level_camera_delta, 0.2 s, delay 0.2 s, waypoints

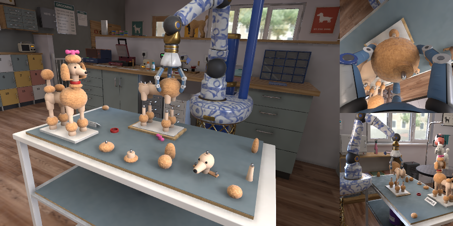R 8 166 867, 1 100 0, 5 0 -100, 90, tips 0 -56 146, 46 27 147, -44 26 146. Base. Camera 385, 2 31 95, 100 -5 0

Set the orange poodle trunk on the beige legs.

R499517497500501500485t500535493i465474489m537471485 B500500500
